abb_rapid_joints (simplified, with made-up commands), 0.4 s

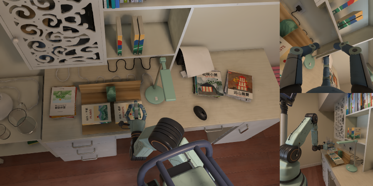R joints -37 31 136 55 -89 50, 470 120 267, 94 -33 -4, -25 -80 54, 45, tips 0 -31 147, 26 16 146, -27 15 146. Torso joints 254. Base. Camera 33 375 1457, 38 -23 -90, -37 -92 8
MoveAbsJ [-36.6,31.2,136.4,55.3,-89.0,50.1], v10, fine, tool0;
g_MoveTo 45.3;
Set_thumb [0.0,-30.6,146.9];
Set_index [26.4,15.5,146.4];
Set_middle [-26.6,15.2,146.3];
Set_torso [254.3];
Set_base [0.0,0.0,0.0];

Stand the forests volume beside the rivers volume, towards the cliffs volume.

MoveAbsJ [-45.3,45.6,136.4,62.6,-98.5,50.0], v300, fine, tool0;
g_MoveTo 45.6;
Set_thumb [0.0,-31.5,146.9];
Set_index [26.4,16.1,145.7];
Set_middle [-26.8,15.2,146.2];
Set_base [0.0,0.2,0.0];
